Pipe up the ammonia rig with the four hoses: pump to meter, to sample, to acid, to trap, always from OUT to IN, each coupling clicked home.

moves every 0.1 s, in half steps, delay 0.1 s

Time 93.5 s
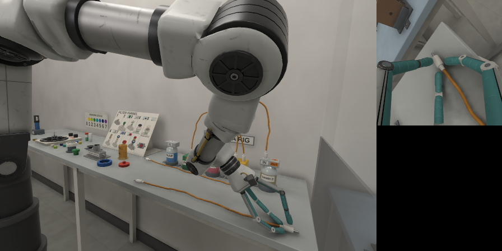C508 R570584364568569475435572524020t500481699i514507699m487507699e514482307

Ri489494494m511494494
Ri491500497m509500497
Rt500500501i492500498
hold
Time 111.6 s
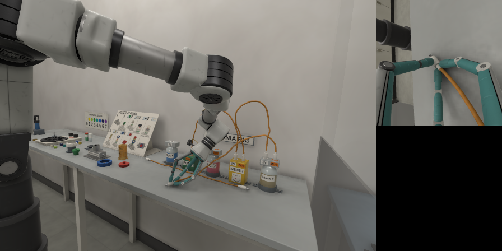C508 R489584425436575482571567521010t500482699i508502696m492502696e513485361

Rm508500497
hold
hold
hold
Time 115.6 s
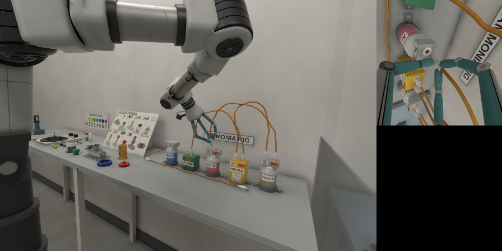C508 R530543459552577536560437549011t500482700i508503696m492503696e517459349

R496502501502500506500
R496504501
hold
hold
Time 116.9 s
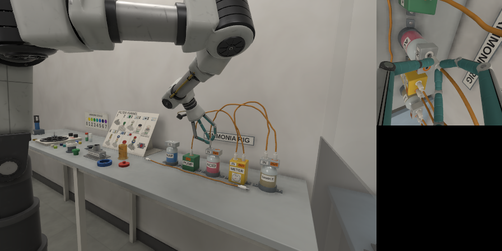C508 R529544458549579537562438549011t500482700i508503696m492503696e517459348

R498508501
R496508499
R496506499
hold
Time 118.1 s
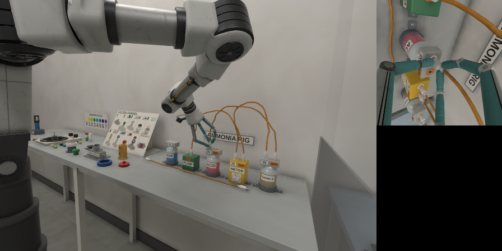C508 R529548458550578537562438548014t500482700i508507696m491508696e517462349

R494534493i492492497
R494536493i493490497m508491497
R494538493i492492497m509492497e500512500
R495534495e501510504
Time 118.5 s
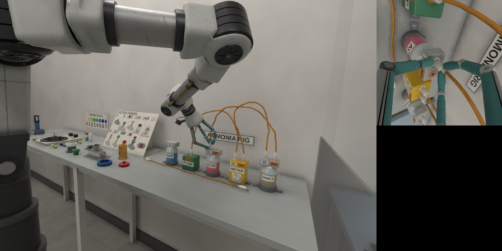C508 R528550458551578538561437548017t500482700i507511696m491511696e517464349

Re501508502
hold
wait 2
R499512498t500499500i496494499m505494499
R501498502t500501500i500500501m500500501
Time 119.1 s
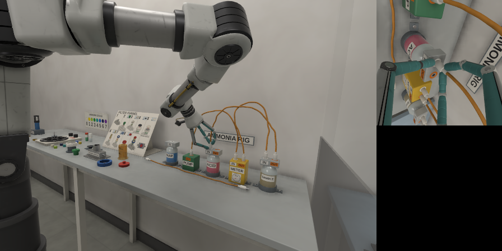C508 R528551458551577538561436547019t500484699i507513696m491514696e517464349

R503490503t500499500i501500500m499500500
R501486502t500498500i501501500m499501500
R490486494
R477486484t500498500i501500500m499500500
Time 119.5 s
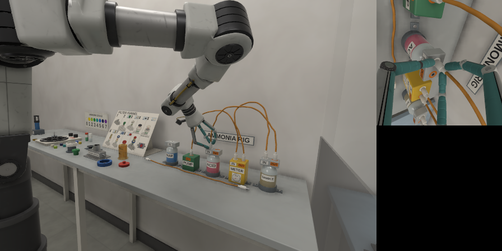C508 R528550458549579537562438549021t500483699i508514697m489514697e517463349

R460486469t500497500i505498501m496498501e501494481
R451484458499498498500e506490469
R449480444493488496500i505498502m497498502e505484457
R457478429483474492500i504499502m497498502e506478438
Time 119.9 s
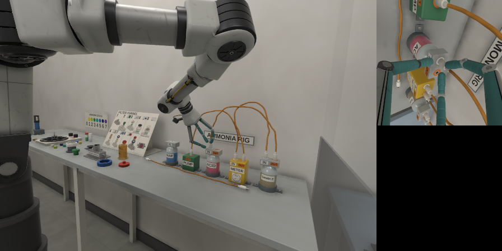C508 R524548454549579537562438549025t500480699i512512697m486513697e518461346

R476478415473456487500i504499502e506488409
R498480403468446482500i503499501m498499501e505498382
R527490397466440481500e499516361
R554500396466438481500e488522354
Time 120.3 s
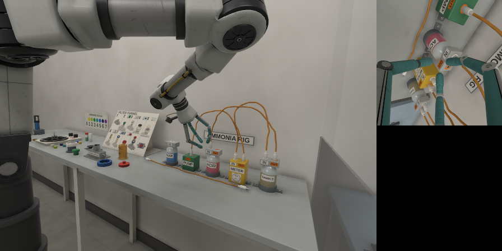C508 R519545440547580537545442568028t500479699i517511699m483511699e518459333

R579516403468440482500e478530361
R597530415470442481500e478530377
R610546432472446483500
R615560451474448482500
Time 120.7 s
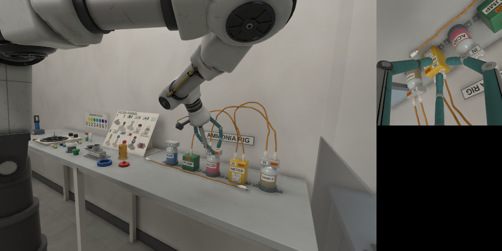C508 R530547423542582538511454588028t500479699i518511700m483511699e516463310

R616574476477450484500e495524483
R609582497479454485500e504524515
R590580517484464488500
R568568527489474491500
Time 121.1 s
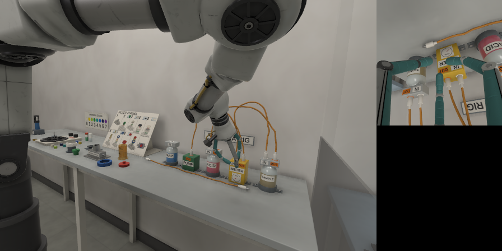C508 R550559418538584538480467592028t500479699i518511700m483511699e514467304

R542554530
R525540524497494497500
R511522516
R502508508
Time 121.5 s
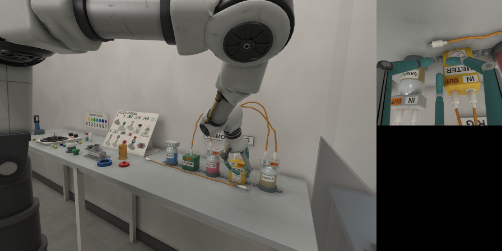C508 R560570422537585538468473591028t500479699i518511700m483511699e517470313

hold
hold
hold
R511510511493504506500
R522522521485506514500
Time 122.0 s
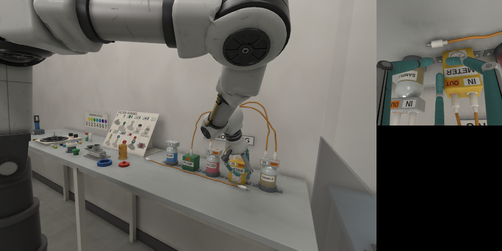C508 R561572423537585538468473591028t500479699i518511700m483511699e517470314

R528540527481508520500
R521552523481506520500e508514587
R510552512485504514500e503528562
R501542502e499524534
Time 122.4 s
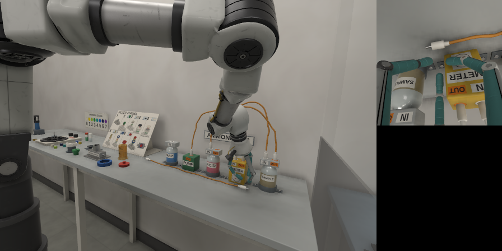C508 R565578426530591529473479594028t500479699i518511700m483511699e518470327

R494524493e499514511
R488508487
R478500473
R470500460t500499501
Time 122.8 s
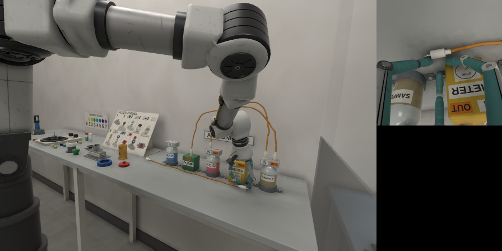C508 R565584426527593526475481595028t500480699i517511699m483511699e518473331

R463500450i501499500
R460500447
R460500447t500497501i502499500
R460500447
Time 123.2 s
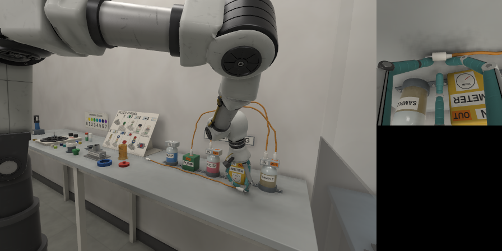C508 R560584419527593526475481595027t500481699i517510699m483511699e518473322

R460500447
R460500447
R460500447t500497501
R463500448
